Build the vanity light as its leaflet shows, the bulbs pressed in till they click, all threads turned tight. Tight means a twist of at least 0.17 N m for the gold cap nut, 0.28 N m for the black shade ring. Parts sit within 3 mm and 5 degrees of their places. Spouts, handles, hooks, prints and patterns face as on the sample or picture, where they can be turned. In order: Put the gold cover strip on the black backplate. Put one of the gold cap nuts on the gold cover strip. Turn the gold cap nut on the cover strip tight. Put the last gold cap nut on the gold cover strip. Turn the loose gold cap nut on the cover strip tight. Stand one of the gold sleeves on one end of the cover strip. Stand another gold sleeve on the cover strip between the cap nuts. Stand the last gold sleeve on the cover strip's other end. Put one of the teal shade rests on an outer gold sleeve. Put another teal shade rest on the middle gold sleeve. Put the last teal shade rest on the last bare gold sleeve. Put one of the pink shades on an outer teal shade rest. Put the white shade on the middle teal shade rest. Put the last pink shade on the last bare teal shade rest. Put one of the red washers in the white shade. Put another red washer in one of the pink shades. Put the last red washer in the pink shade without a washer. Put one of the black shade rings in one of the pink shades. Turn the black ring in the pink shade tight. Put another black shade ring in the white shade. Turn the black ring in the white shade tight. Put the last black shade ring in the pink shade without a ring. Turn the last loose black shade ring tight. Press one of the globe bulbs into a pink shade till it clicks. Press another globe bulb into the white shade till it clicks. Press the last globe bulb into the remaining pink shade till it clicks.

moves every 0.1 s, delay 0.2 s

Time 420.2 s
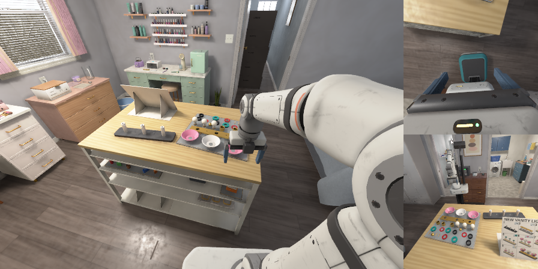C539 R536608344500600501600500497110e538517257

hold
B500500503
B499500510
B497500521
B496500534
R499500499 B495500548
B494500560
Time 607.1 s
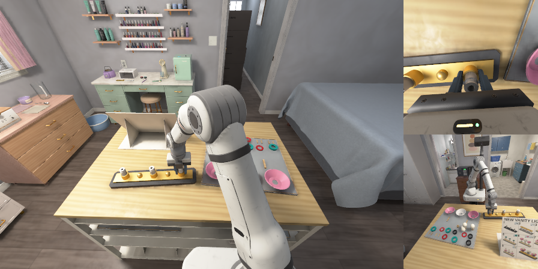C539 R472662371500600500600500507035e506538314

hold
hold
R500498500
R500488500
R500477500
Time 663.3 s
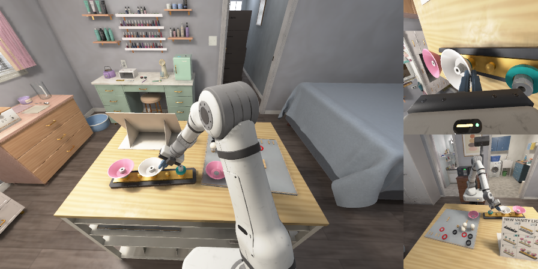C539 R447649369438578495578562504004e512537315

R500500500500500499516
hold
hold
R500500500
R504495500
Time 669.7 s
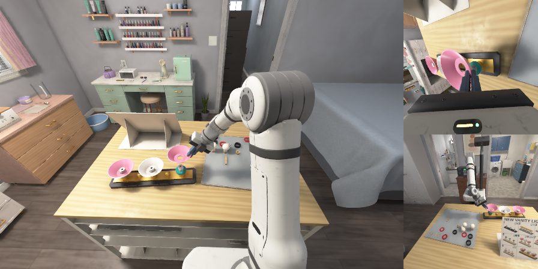C539 R482636378440580499580560498002e530529309

hold
hold
R503504490
R506510480
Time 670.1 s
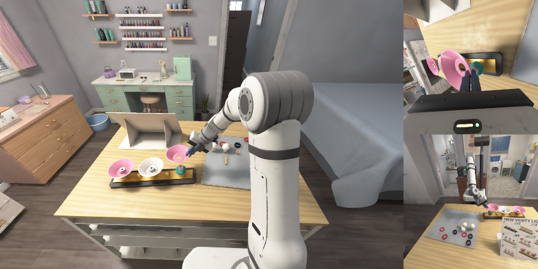C539 R481636378440580499580560498002e530529308

R506516480
R504520487
R502523495
R501522498
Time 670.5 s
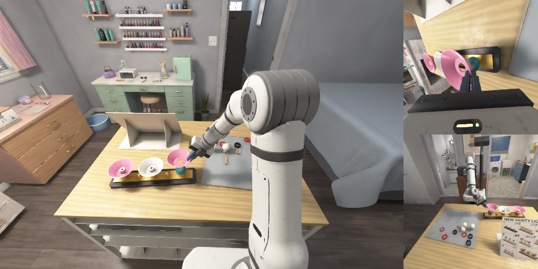C539 R483641372440580499580560498002e530529308

R500516500
R500510500
R500504500
hold
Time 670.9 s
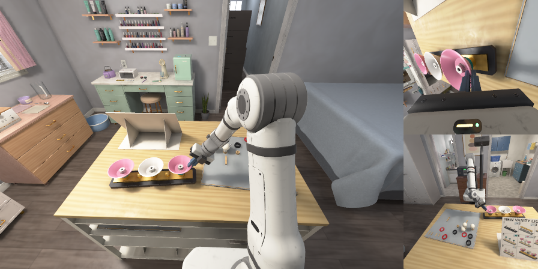C539 R483648371440580499580560498002e529531312

hold
R500500500500500500518
hold
hold
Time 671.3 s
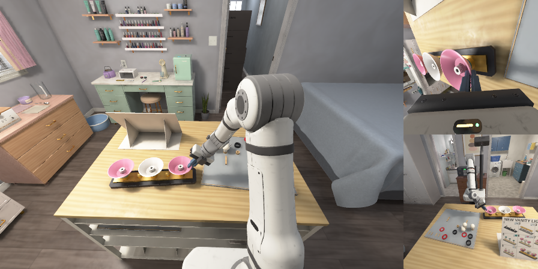C539 R483649371440580499580560498002e529532313

hold
hold
hold
R501499499
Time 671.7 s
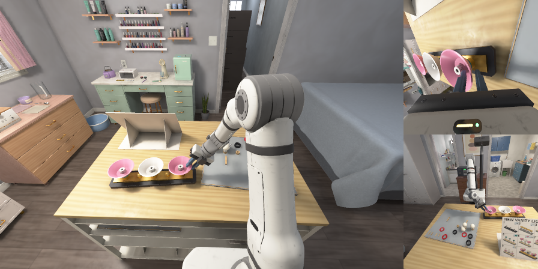C539 R483650371440580499580560498020e529532313

R505493499
R511485500
R513482503500499500500
R512485507500499499500
R514491516500497496500
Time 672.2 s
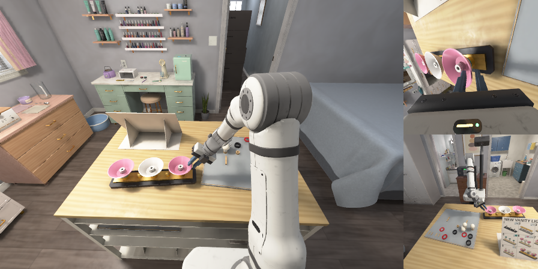C539 R486645371440580499580560498020e531530311

R519495525500494493540
R522499531500492491540
R523501533501491491540
R526501535502491490540
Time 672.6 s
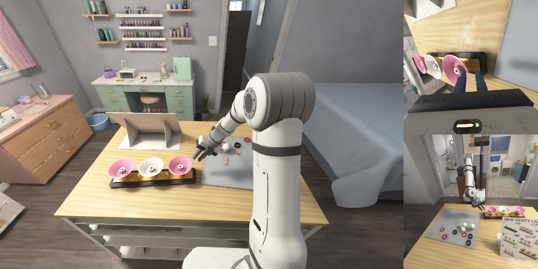C539 R493642379446584496584554503020e533531311

R529501539502491490500
R531501542502491489500
R532502544503490489500
R533502544504490489500
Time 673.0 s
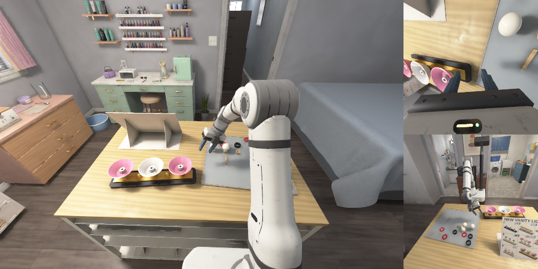C539 R504642394459591491590542516053e534537321

R533502544504490489500
R532506544504489488500
R531512543505489488500
R529521540506489489500
